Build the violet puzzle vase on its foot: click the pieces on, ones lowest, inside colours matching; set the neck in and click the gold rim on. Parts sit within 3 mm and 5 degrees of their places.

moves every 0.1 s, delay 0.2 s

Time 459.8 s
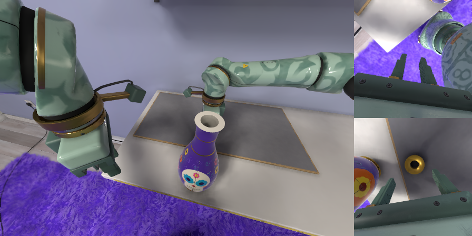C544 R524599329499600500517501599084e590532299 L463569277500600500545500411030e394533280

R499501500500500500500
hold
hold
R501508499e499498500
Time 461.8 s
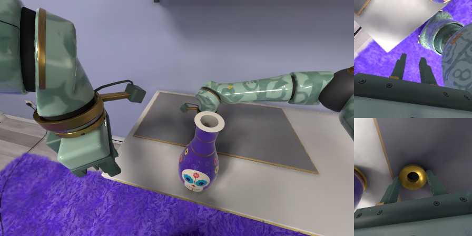C544 R523615330500600500513500599058e587540301 L463569277500600500545500411030e394533280

hold
hold
hold
hold
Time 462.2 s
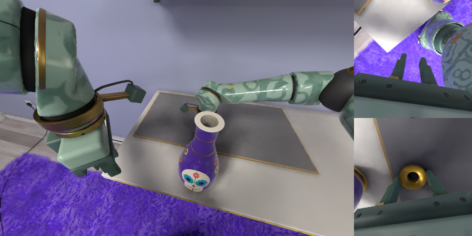C544 R523615330500600500513500599058e587540301 L463569277500600500545500411030e394533280

R500493499
R500482499500499500500
R500461499500496500500
R500446500500493500500
R500451499500493500500
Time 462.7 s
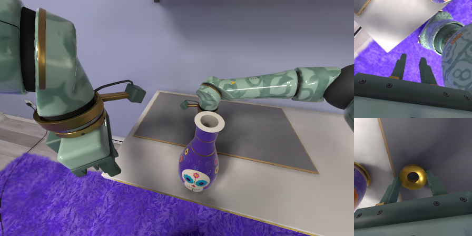C544 R523609330500600500512500599058e587538301 L463569277500600500545500411030e394533280

R500467499499495499500
R500484500
R500495500500499500500
hold
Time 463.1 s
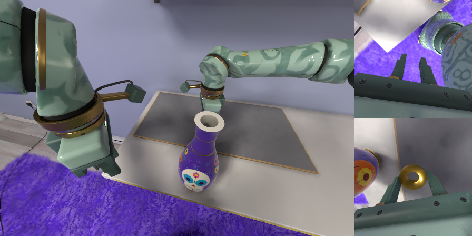C544 R523591330500600500503500600058e588527299 L463569277500600500545500411030e394533280

hold
B499499499
B493495490
B483489476
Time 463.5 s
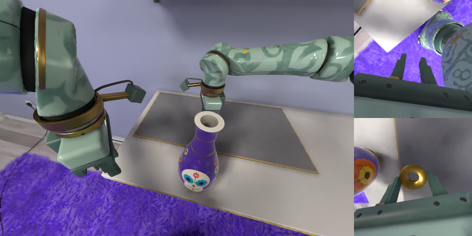C544 R523590330500600500502500600058e588526298 L463569277500600500545500411030e394533280

B476484466
B475484466
B482489476
hold
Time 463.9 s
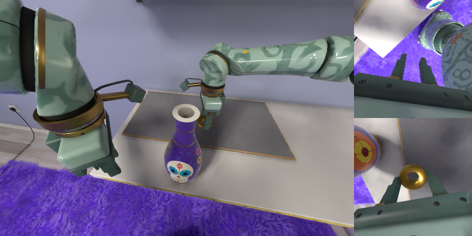C544 R523590330500600500503500600058e585526301 L463569277500600500545500411030e391533280

hold
hold
hold
L502500498501500500500
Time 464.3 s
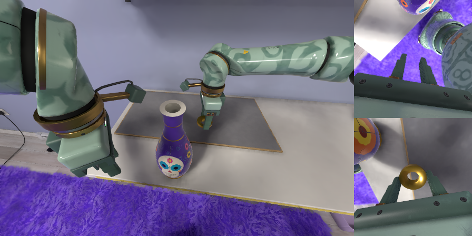C545 R523590330500600500502500600058e589526298 L463569277500600500545500411030e395533279

hold
hold
hold
R500501499
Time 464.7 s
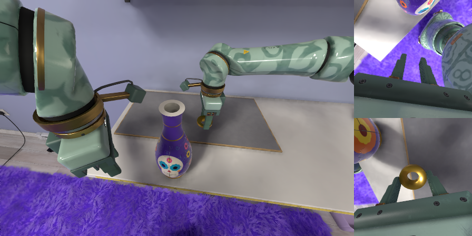C544 R523590330500600500503500600058e589526298 L463569277500600500545500411030e394533280

hold
R500497498 L499500499500499500500
R502489495 L496497499500497500500
R503479490 L493495498500494500500
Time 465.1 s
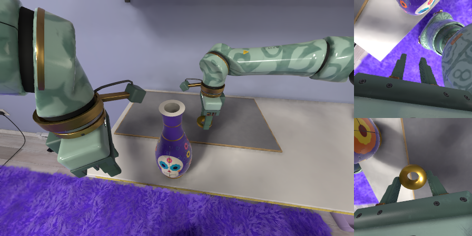C544 R523590330500600500503500600058e588526298 L463569277500600500545500411030e394533280

R505468482 L491494498500488500500
R506460474 L490493499500484500500
R506455467 L490492499500481500500
R505452463 L489492498500479500500
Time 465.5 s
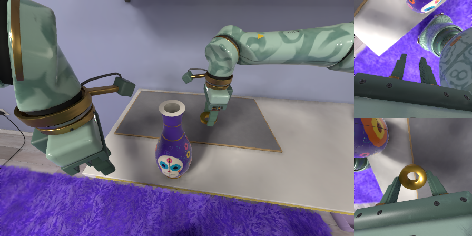C544 R525579324500600501502499600058e591521295 L460566277500600500557500418030e391530277

R502451462 L488493498500479501500
R497452462 L488493498500479500500
R491453462 L487493498500478500500e488483480
R480457466 L487493498500479500500e488478476
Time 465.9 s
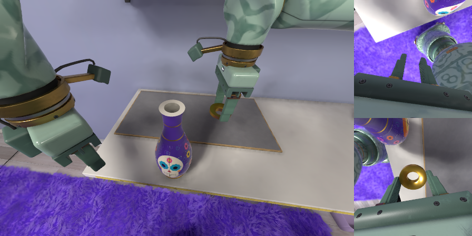C544 R526557309499600501503499600058e596511288 L455562277500600500579500439030e386525271

R464465475 L488493499500479500500e491473473
R453478487 L488493499500479500500e493472471
R452494501 L489494499500482500500e496472471
R459504508 L491495499500485500500e499473472
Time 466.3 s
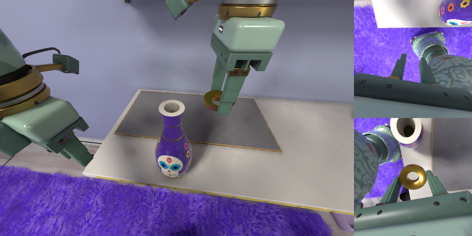C544 R515540296500600501502499600058e588500284 L450559276500600500595500468030e380516261

R471507509 L494496500500489501500e500476476
R483506507 L497498499500494501500e503481483
R492504504
R498502501500500500500
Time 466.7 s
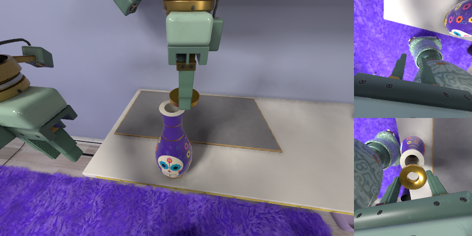C544 R499541299500600500502500600058e572497289 L446557276500600500599500488030e379506250

L500501500500500500500
R500501499
R497503499
R490507499
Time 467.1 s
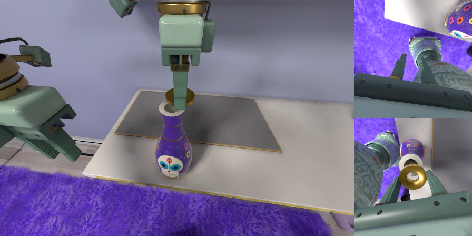C544 R498541299500600500502500600058e570497289 L446556276500600500599500489030e380504248

R486509499
R491508499
R498507500
R501508499
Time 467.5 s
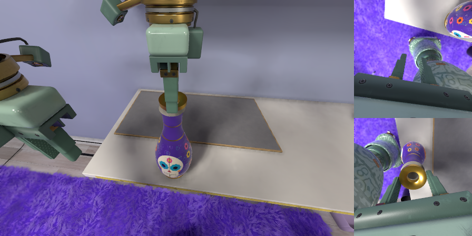C544 R494544299500600500502500600058e566498290 L446556276500600500599500489030e380504248

R500508499
R500507499
R500506499
hold
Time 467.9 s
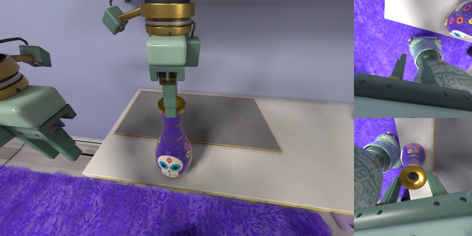C544 R494546299500600500502500600058e566500292 L446556276500600500599500489030e380504248

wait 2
R500507500
R500510500
hold
R500508500500500500500
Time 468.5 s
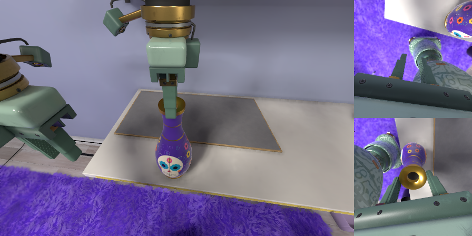C544 R494547299500600500503500600058e566500292 L446556276500600500599500489030e380504248

R500505500
R500502500
R500501499
hold
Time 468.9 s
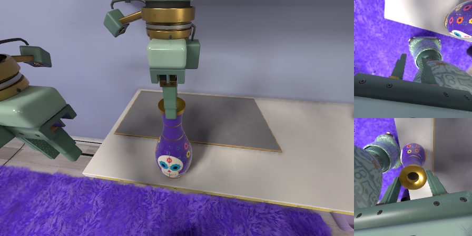C544 R494547299500600500503500600058e566500292 L446556276500600500599500489030e380504248

hold
hold
R500501500500500500526
hold
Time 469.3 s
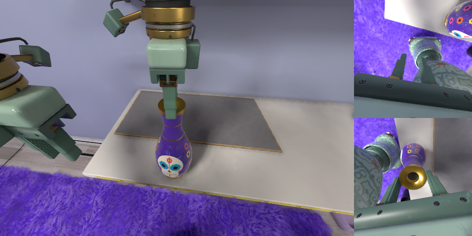C544 R494547299500600500503500600058e566500292 L446556276500600500599500489030e380504248

hold
hold
hold
R500496499
R500490499
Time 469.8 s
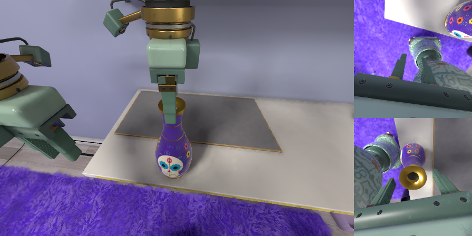C544 R494547299500600500503500600084e566500292 L446556276500600500599500489030e380504248

R501484499
R501479499
R500466500
R499454500
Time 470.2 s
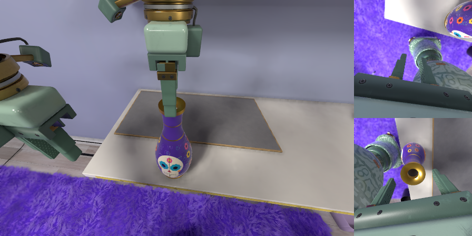C544 R494541299500600500503500600084e566498290 L446556276500600500599500489030e380504248

R500460499
R500473499
R501487500
hold
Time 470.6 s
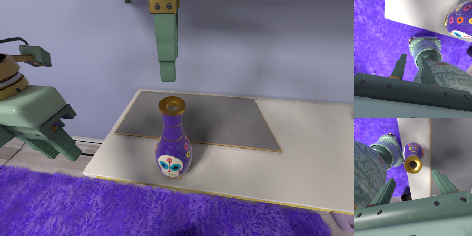C544 R494524299500600500502500600084e563490284 L446556276500600500599500489030e380504248

hold
hold
hold
hold
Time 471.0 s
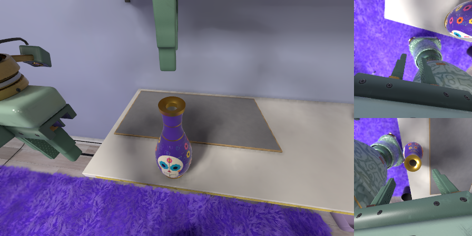C544 R494522299500600500503500600084e562488282 L446556276500600500599500489030e380504248

hold
hold
hold
R500501499
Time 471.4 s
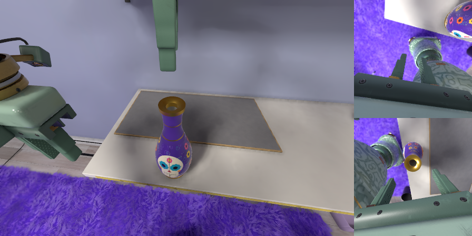C544 R494522299500600500503500600084e562488282 L446556276500600500599500489030e380504248

hold
hold
hold
hold
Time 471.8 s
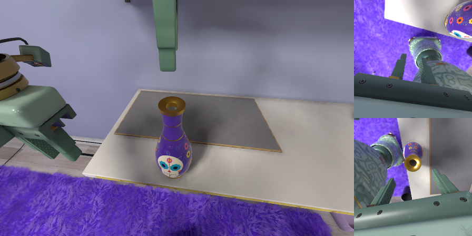C544 R494522299500600500503500600084e562488282 L446556276500600500599500489030e380504248

done
